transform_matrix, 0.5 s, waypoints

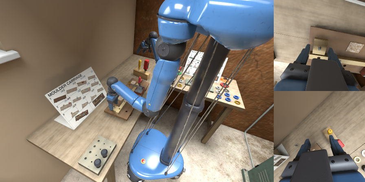R 436 -449 319, 52 -23 -82, -53 -84 -10, 66. L 411 122 86, 0 0 -100, 1 -100 0, 62. Base. Camera 18 721 814, 26 -73 -63, -92 -39 8
right matrix: 0.669 -0.527 0.523 0.436 -0.482 -0.844 -0.234 -0.449 0.565 -0.096 -0.820 0.319; gripper: 0.066
left matrix: 1.000 0.011 0.001 0.411 0.011 -1.000 0.001 0.122 0.001 -0.001 -1.000 0.086; gripper: 0.062
base: 0.000 0.000 0.000

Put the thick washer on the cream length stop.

right matrix: 0.319 -0.922 0.219 0.323 -0.932 -0.347 -0.104 -0.442 0.172 -0.171 -0.970 0.219; gripper: 0.044
left matrix: 0.979 0.159 0.127 0.424 0.153 -0.987 0.058 0.237 0.135 -0.037 -0.990 0.155
